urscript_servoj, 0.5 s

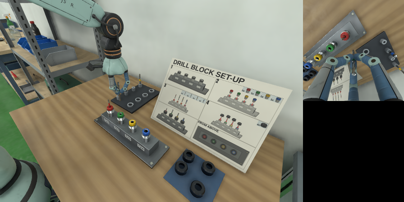R joints 11 5 104 3 61 -36, 410 -76 156, 0 1 -100, 91 40 1, 3, tips 0 -9 146, 8 4 147, -9 5 146. Torso joints 226. Base. Camera 107 -513 481, 62 51 -59, 65 -76 1
servoj([0.1910, 0.0863, 1.8228, 0.0469, 1.0640, -0.6277])
rq_move(249)
set_thumb([0.000, -0.009, 0.146])
set_index([0.008, 0.004, 0.147])
set_middle([-0.009, 0.005, 0.146])
set_torso([0.226])
set_base([0.000, 0.000, 0.0000])

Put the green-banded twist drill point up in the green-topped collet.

servoj([0.3846, 0.0190, 1.8671, 0.0714, 1.1026, -0.8288])
rq_move(255)
set_thumb([0.000, -0.002, 0.143])
set_index([-0.001, 0.000, 0.142])
set_middle([-0.001, 0.001, 0.141])
set_base([0.000, 0.000, -0.0001])
